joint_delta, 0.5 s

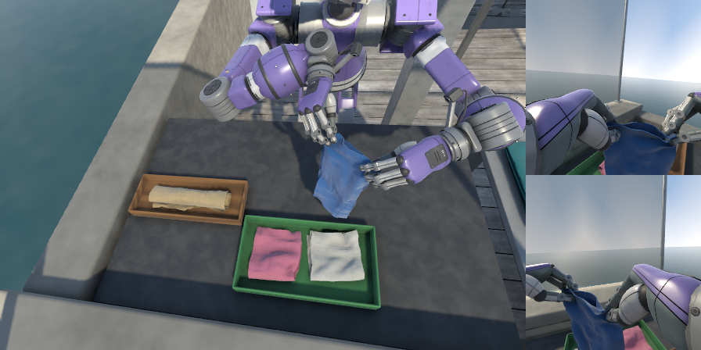R joints 109 26 -64 137 22 -114 116, 498 -12 1142, 60 40 -69, 77 -52 38, 0, tips 12 38 125, 21 49 125, 5 52 127, -12 47 122. L joints 90 39 -31 93 99 -63 15, 570 69 1141, -11 -74 -66, -80 46 -38, 0, tips 17 -47 121, 22 -59 126, 4 -57 124, -13 -53 122. Torso joints 394. Base. Camera 910 -54 1647, -51 -17 -85, -15 98 -11

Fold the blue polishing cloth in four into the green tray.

Rt507531486i498482492m499489494r500501500 L527457492430530461437501t501482492i498517493m500505498r500500500 B500500500
